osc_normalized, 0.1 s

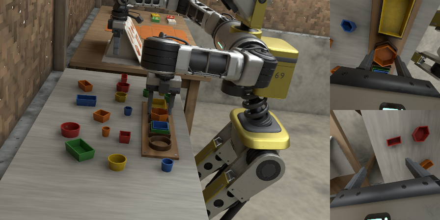R 460 -378 132, 0 0 -100, 0 100 0, 110. L 283 42 53, 0 0 -100, -100 1 0, 57. Base. Camera 399 1233 581, -10 -91 -40, -99 5 14

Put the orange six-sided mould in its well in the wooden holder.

[0.000, 0.000, 0.000, 0.000, 0.000, 0.000, -1.00, 0.001, 0.000, -0.025, 0.000, 0.000, 0.000, 0.04, 0.000, 0.000, 0.000]
